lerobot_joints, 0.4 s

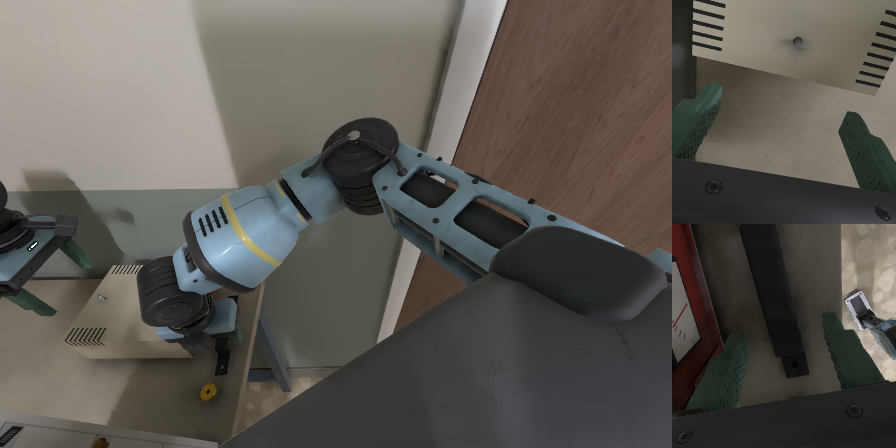R joints 104 1 -114 88 85 -69 113, 423 40 37, 9 -5 -100, -40 -92 1, 56. L joints 103 28 -95 61 92 -85 -88, 608 242 138, -1 0 -100, -87 50 1, 90. Torso joints 488. Base. Camera 122 -42 564, 61 -36 -70, -51 -86 0
{"right_j1.pos": 104.3, "right_j2.pos": 1.0, "right_j3.pos": -113.6, "right_j4.pos": 88.4, "right_j5.pos": 85.0, "right_j6.pos": -68.9, "right_j7.pos": 113.0, "right_grip.pos": 51, "left_j1.pos": 103.5, "left_j2.pos": 28.0, "left_j3.pos": -94.8, "left_j4.pos": 60.6, "left_j5.pos": 92.4, "left_j6.pos": -85.2, "left_j7.pos": -87.5, "left_grip.pos": 82, "t1.pos": 488.4, "forward.pos": 0.0, "left.pos": 0.0, "turn_left.pos": 0.0}

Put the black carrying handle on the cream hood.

{"right_j1.pos": 103.6, "right_j2.pos": 0.4, "right_j3.pos": -115.2, "right_j4.pos": 87.6, "right_j5.pos": 84.5, "right_j6.pos": -67.1, "right_j7.pos": 113.2, "right_grip.pos": 51, "left_j1.pos": 103.4, "left_j2.pos": 28.0, "left_j3.pos": -94.8, "left_j4.pos": 60.6, "left_j5.pos": 92.4, "left_j6.pos": -85.2, "left_j7.pos": -87.6, "left_grip.pos": 82, "t1.pos": 488.5, "forward.pos": 0.0, "left.pos": 0.1, "turn_left.pos": 0.0}
